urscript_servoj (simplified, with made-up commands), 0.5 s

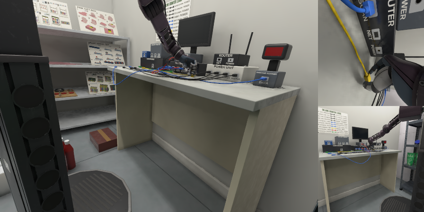R joints 51 4 -46 19 -16 -70 53, 575 -274 865, -35 -54 -76, 85 -53 0, 13, tips 13 21 104, 13 57 105, 5 37 62, -9 33 56, -18 33 50. Torso joints 813. Base. Camera -226 -570 939, 81 50 -31, 55 -84 6
servoj([0.8837, 0.0627, -0.8049, 0.3329, -0.2857, -1.2258, 0.9284])
rq_move(213)
set_thumb([0.013, 0.021, 0.104])
set_index([0.013, 0.057, 0.105])
set_middle([0.005, 0.037, 0.062])
set_ring([-0.009, 0.033, 0.056])
set_little([-0.018, 0.033, 0.050])
set_torso([0.813])
set_base([0.000, 0.000, 0.0000])

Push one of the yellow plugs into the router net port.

servoj([0.8766, 0.0659, -0.8060, 0.3378, -0.2871, -1.2225, 0.9318])
set_index([0.013, 0.058, 0.105])
set_middle([0.005, 0.036, 0.062])
set_base([0.000, 0.000, 0.0002])
